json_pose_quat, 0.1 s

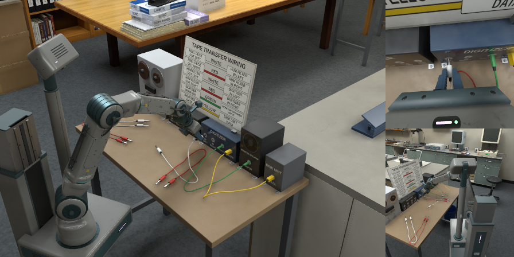R 333 533 58, 23 47 -85, 90 -43 0, 13. Base. Camera 976 -922 1086, -36 77 -53, 91 41 -1
{"arm": {"position": [0.333, 0.533, 0.058], "rotation": [0.145, -0.813, -0.514, -0.233], "gripper": 0.013}, "base": [0.000, 0.000, 0.000]}

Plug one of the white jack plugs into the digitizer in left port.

{"arm": {"position": [0.336, 0.540, 0.057], "rotation": [0.150, -0.812, -0.512, -0.237], "gripper": 0.000}}
